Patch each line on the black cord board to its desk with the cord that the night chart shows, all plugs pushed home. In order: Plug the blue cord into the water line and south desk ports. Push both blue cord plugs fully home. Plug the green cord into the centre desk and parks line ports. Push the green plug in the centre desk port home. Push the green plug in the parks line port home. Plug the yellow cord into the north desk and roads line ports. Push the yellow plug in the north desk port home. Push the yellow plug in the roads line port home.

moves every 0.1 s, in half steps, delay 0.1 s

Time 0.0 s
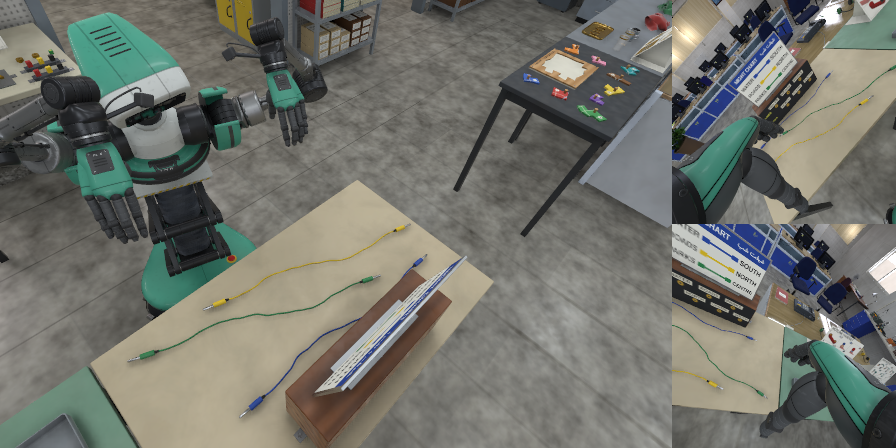C551 R418645363501600500548500412096t515488623i521606624m504606625r487607622l472604602e335643394 L481655446501600500452500588096t515512623i521394624m504394625r487393622l472396602e495667521

hold
R499494501 L499494501
R499482504e503490500 L497484503e504492490
R497466506499500499500e501478501 L497468506499500499500e506482489
R497452506e500462506 L497456506e504468490
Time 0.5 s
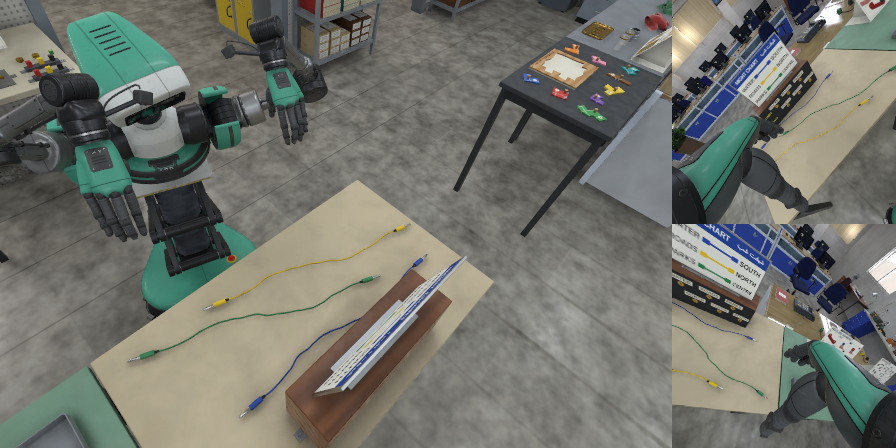C551 R418643363501600500548500412096t515488623i521606624m504606625r487607622l472604602e335643394 L481653446501600500452500588096t515512623i521394624m504394625r487393622l472396602e496666520

R496446504e504456510 L497448506e500458492
R499440504e508452514 L497442503e499454487
R500450500e506456511 L500448500500500500500e497456492
R501454499e503454511 L500452497e497458494
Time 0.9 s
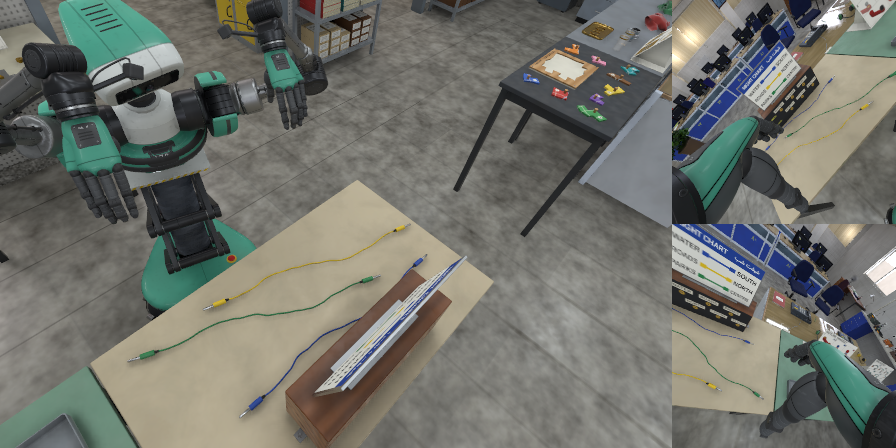C551 R417633364501600499548499412096t515488623i521606624m504606625r487607622l472604602e336634396 L480644448501600500452501588096t515512623i521394624m504394625r487393622l472396602e496659518

R501454499e500454511 L501454499e497458500
R500450500e501452513 L500450500e497456497
R500454500e501454513 L500452500e496456499
R500460500e501458510 L499458499e496460499
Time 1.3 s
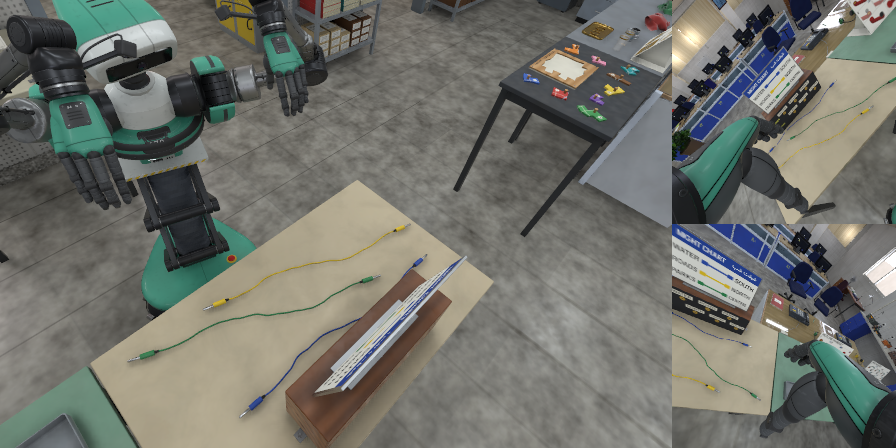C551 R417622364501600500548499412096t515488623i521606624m504606625r487607622l472604602e337625398 L480632447501600500452501588096t515512623i521394624m504394625r487393622l472396602e495650517

R501462499e501460510 L501462499e497464497
R501460499e501460510 L501460499e497464497
R500460497e503460508 L501460499e497464497
R499460499e503460508 L499460499e499464493
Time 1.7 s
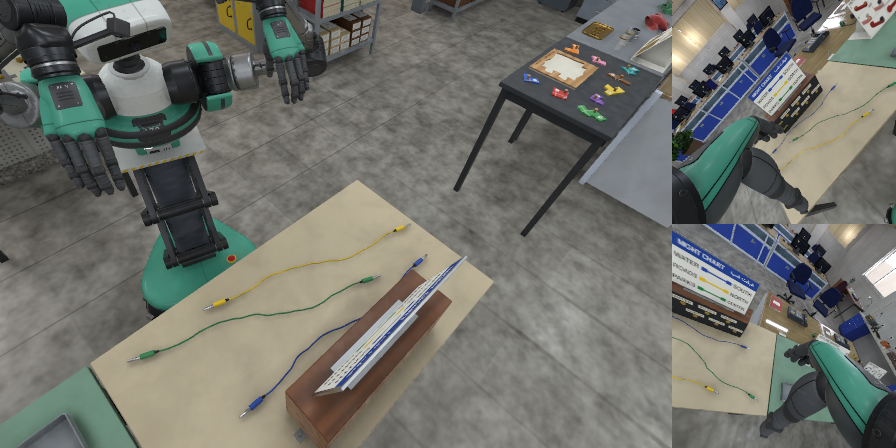C551 R417614364501600500548499412096t515488623i521606624m504606625r487607622l472604602e337616401 L481624447501600500452501588096t515512623i521394624m504394625r487393622l472396602e495642516

R501462499e501460507 L500462497e499466493
R501464499e501460507 L500462497e499464496
R503470497e501464504 L501468499501500501500e497464503
R501480496e499472501 L501478499e499472507
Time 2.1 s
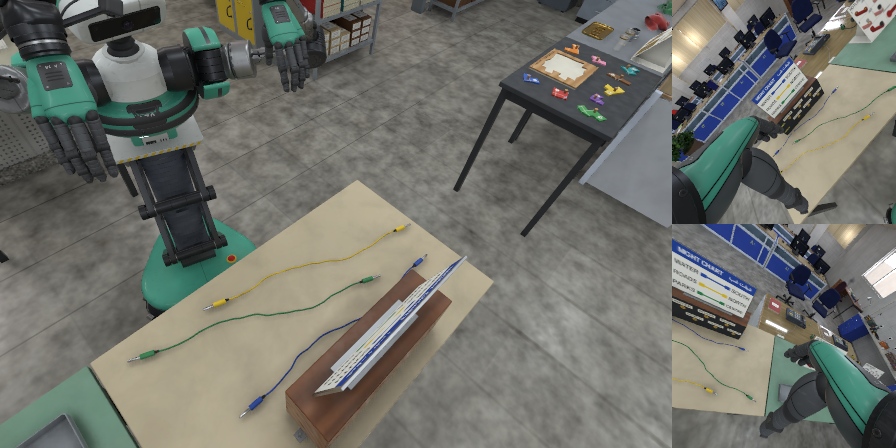C551 R418606363501600500548499412096t515488623i521606624m504606625r487607622l472604602e338608402 L481617447501600500452501588096t515512623i521394624m504394625r487393622l472396602e494634515

R500492497501500501500e501486499 L503492497
hold
hold
hold
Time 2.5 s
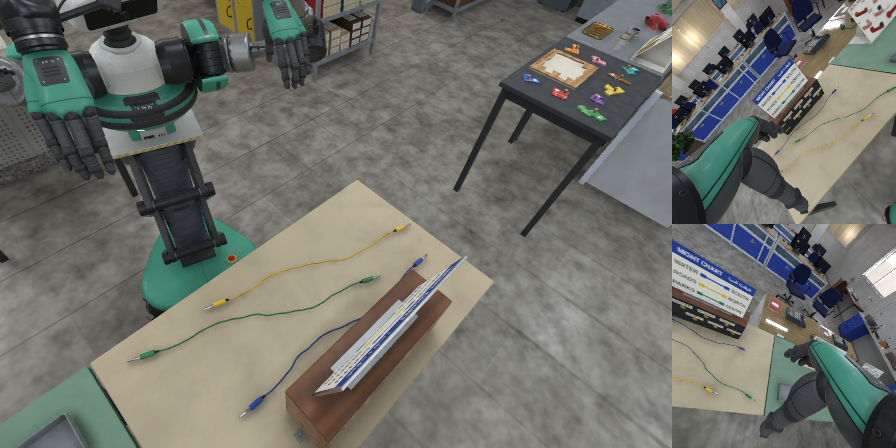C551 R418605363500600500548500412096t515488623i521606624m504606625r487607622l472604602e338605402 L481615446501600500452500588096t515512623i521394624m504394625r487393622l472396602e494631516

hold
hold
B501500501
B505501504
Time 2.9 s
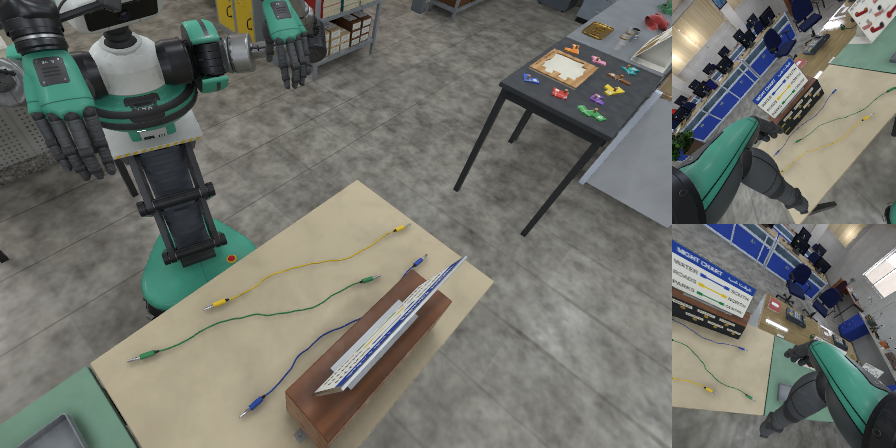C551 R418605363500600500548500412096t515488623i521606624m504606625r487607622l472604602e338605402 L481615446501600500452500588096t515512623i521394624m504394625r487393622l472396602e494631516

B512501509
R504500496 B519502514
B524503519
B529504523
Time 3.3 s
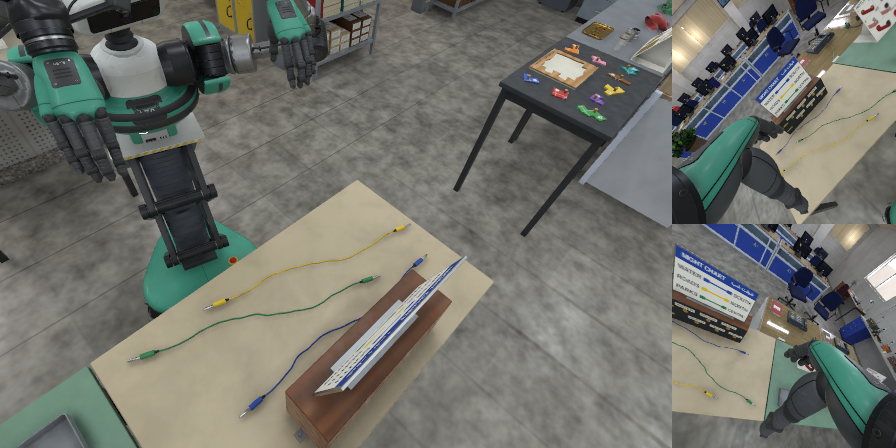C551 R422604361501600500550499413096t515488623i521606624m504606625r487607622l472604602e342605398 L484615446501600500450501586096t515512623i521394624m504394625r487393622l472396602e496631516

B534504527
B538505530
B541505532
B542505533
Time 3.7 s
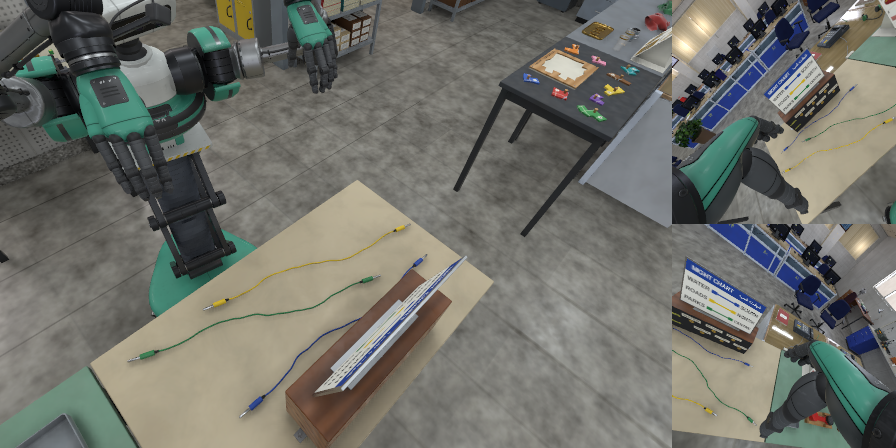C551 R443605353501600500557500418096t515488623i521606624m504606625r487607622l472604602e357605386 L497615443501600500443500582096t515512623i521394624m504394625r487393622l472396602e502631514

B543505534
B543506534
B542506533
B539505530
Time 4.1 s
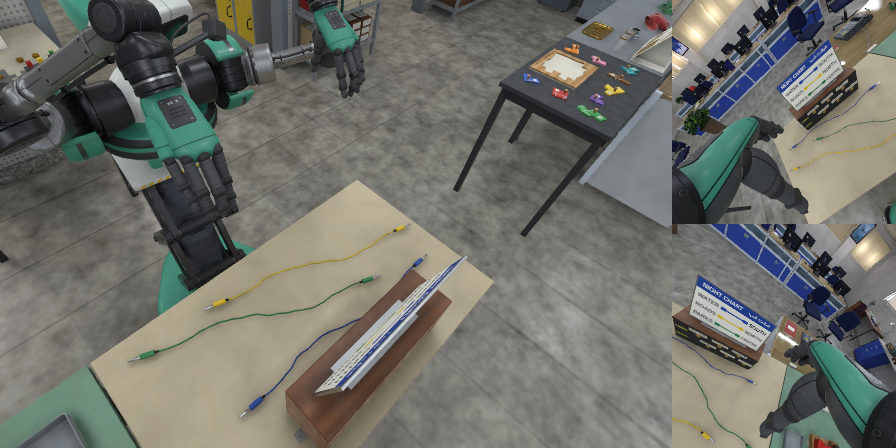C551 R466605346500600500564500424096t515488623i521606624m504606625r487607622l472604602e378605371 L512615441501600500435500576096t515512623i521394624m504394625r487393622l472396602e510631512

B535504528
B531504524
L494496501 B526504521
B521502516
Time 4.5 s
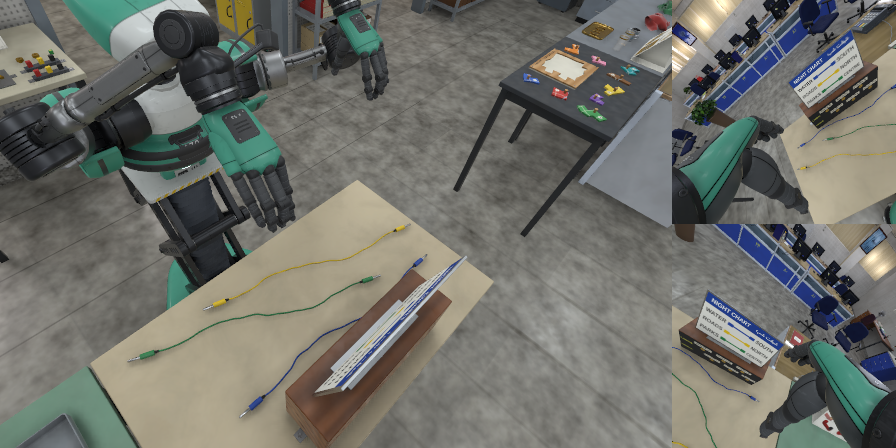C551 R484605343500600500569500428096t515488623i521606624m504606625r487607622l472604602e396605361 L523615440501600501430500572096t515512623i521394624m504394625r487393622l472396602e516631512

B515501511
B508501506
hold
hold
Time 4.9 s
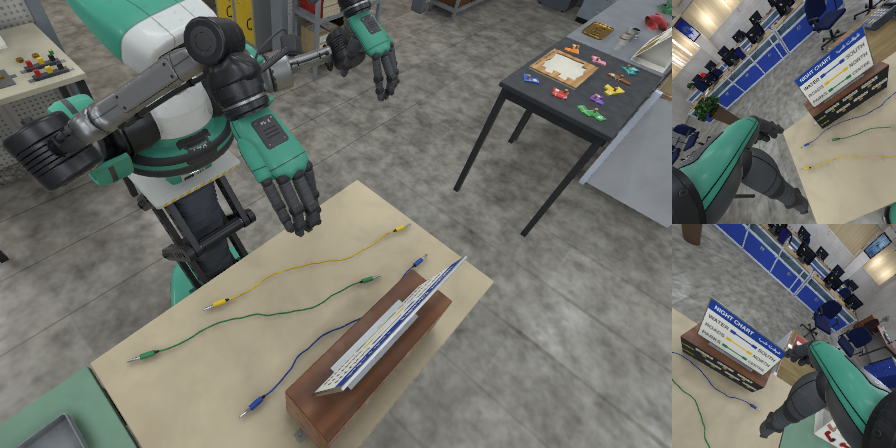C551 R493605342500600501572500431096t515488623i521606624m504606625r487607622l472604602e405605357 L529615440501600501428500569096t515512623i521394624m504394625r487393622l472396602e520631511

hold
hold
hold
hold
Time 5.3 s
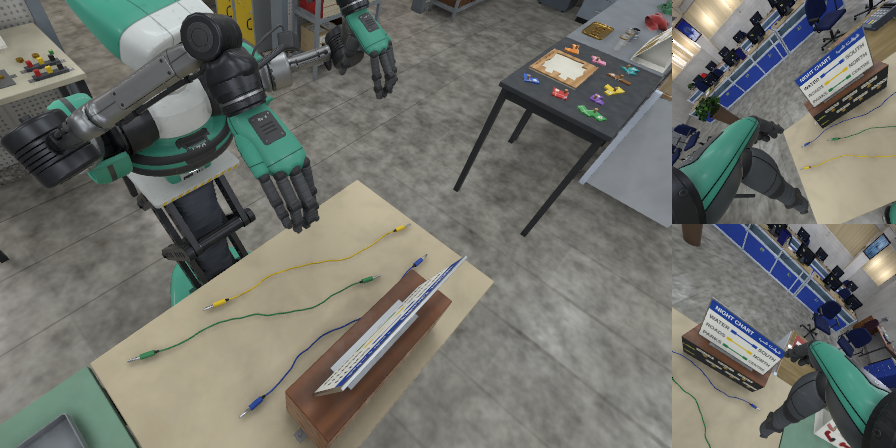C551 R492605342500600500572500431096t515488623i521606624m504606625r487607622l472604602e405605357 L528615441501600500428500569096t515512623i521394624m504394625r487393622l472396602e519631511

hold
hold
hold
E492510
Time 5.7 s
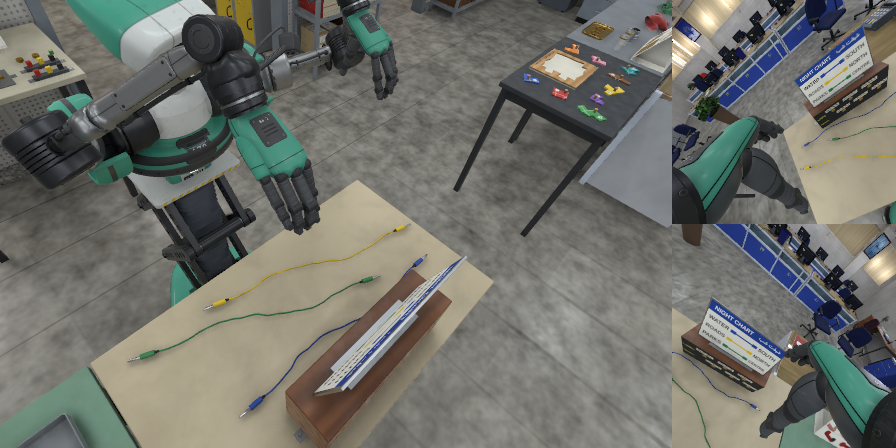C551 R493605342500600500572500431096t515488623i521606624m504606625r487607622l472604602e405605357 L528615441501600500428500569096t515512623i521394624m504394625r487393622l472396602e519631511

E473534
E449565
E432586
E432586
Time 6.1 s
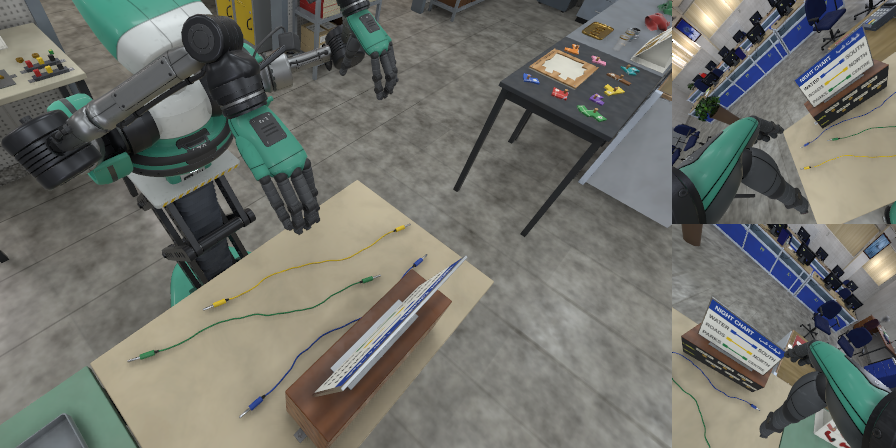C551 R493605342500600500572500431096t515488623i521606624m504606625r487607622l472604602e405605357 L528615441501600500428500569096t515512623i521394624m504394625r487393622l472396602e519631511

E450564
hold
hold
hold
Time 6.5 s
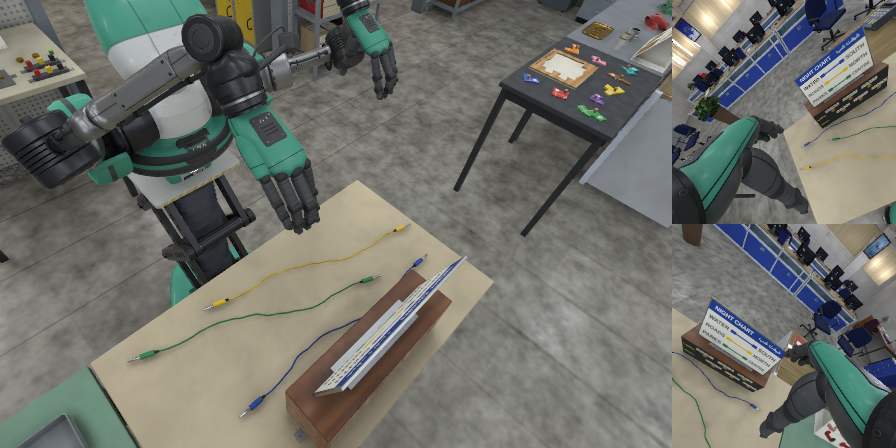C551 R493605342500600500572500431096t515488623i521606624m504606625r487607622l472604602e405605357 L528615441501600500428500569096t515512623i521394624m504394625r487393622l472396602e519631511

hold
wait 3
Li499500500m500504500
Li498500500m500524497r500516501l500505502
Li496500500m501551480r500543492l502529507
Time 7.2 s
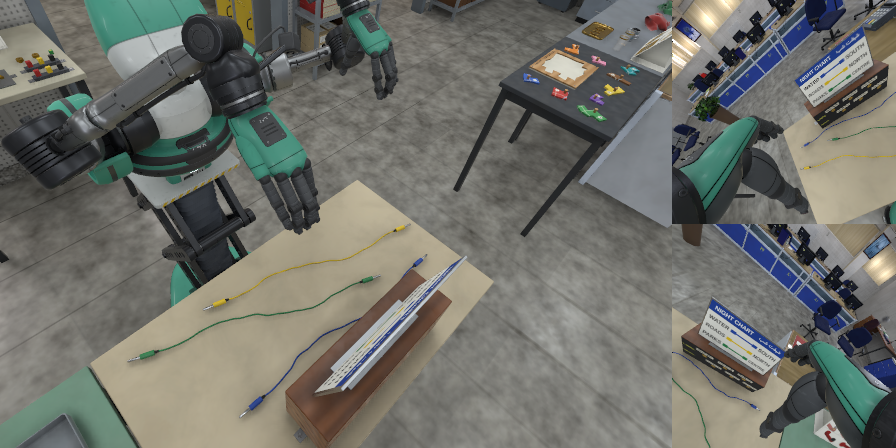C551 R493605342500600500572500431096t515488623i521606624m504606625r487607622l472604602e405605357 L528615441501600500428500569096t515512623i521394624m504396625r487394622l472396602e519631511

Li495500500m502555456r502562465l506558491
Lm502534456r503548448l507559463
Lm501512473l505533455
Lr501504480l501507466
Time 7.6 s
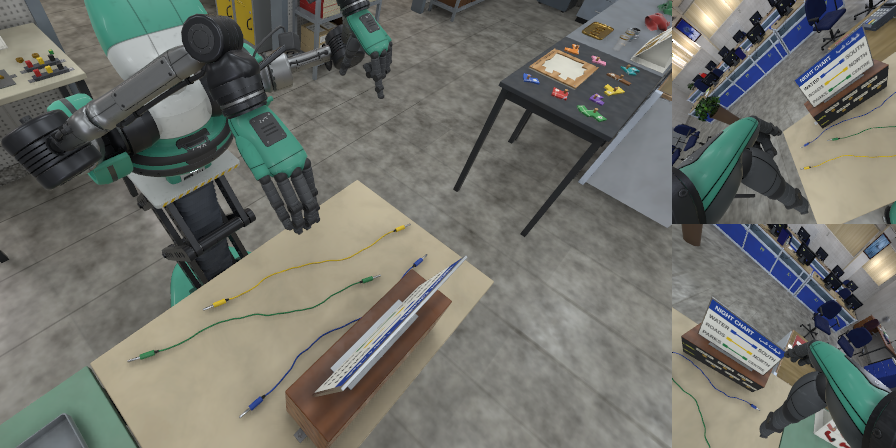C551 R493605342500600500572500431096t515488623i521606624m504606625r487607622l472604602e405605357 L528615441501600500428500569072t515512623i516396624m506455581r490459580l479461583e519631511

Lm500501495l500500489
Lm500501496r500500495l500500495
Ri499500500m500496500
Ri497500500m500476497r500484501l500495502 Lr500500498
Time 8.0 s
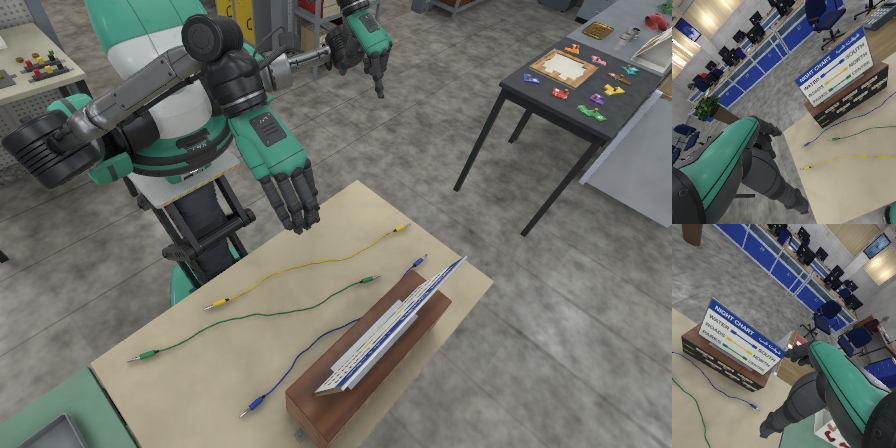C551 R493605342500600500572500431096t515488623i521606624m504606625r487607622l472604602e405605357 L528615441501600500428500569071t515512623i515396624m506456575r490460568l479462561e519631511

Ri496500500m501449480r500456492l502471507 Lr500500499
Ri495500500m502445456r502438465l506442491
Rm502465456r503452448l507441463
Rm501488473r502478457l505467455
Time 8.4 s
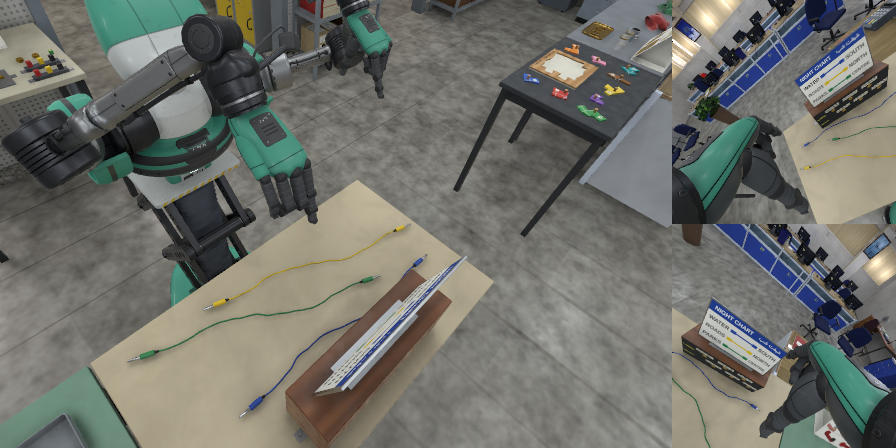C551 R493605342500600500572500431074t515488623i516605624m505549594r488550601l475558604e405605357 L528615441501600500428500569070t515512623i515396624m506457574r490460566l478461560e519631511

Rm501497492l501493466
Rm500499495r500500495l500500489
Rr500500498l501500496
Rr500500498l500500498
